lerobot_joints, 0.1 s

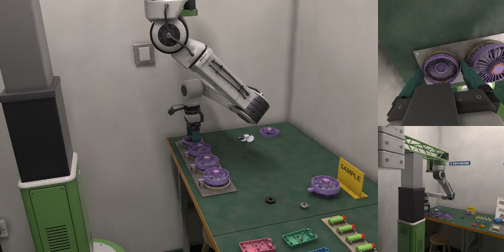R joints 13 47 -109 115 -137 94 -72, 455 277 38, 0 0 -100, -1 -100 0, 94. Torso joints 529. Base. Camera 129 -1095 672, 20 90 -38, 97 -24 -4
{"j1.pos": 13.3, "j2.pos": 46.5, "j3.pos": -109.4, "j4.pos": 114.8, "j5.pos": -136.6, "j6.pos": 94.0, "j7.pos": -71.7, "grip.pos": 100, "t1.pos": 529.3, "forward.pos": 0.0, "left.pos": 0.0, "turn_left.pos": 0.0}

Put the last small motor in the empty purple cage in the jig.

{"j1.pos": 13.4, "j2.pos": 46.4, "j3.pos": -108.2, "j4.pos": 116.1, "j5.pos": -136.2, "j6.pos": 95.7, "j7.pos": -71.7, "grip.pos": 100, "t1.pos": 528.9, "forward.pos": 0.1, "left.pos": 0.0, "turn_left.pos": 0.0}
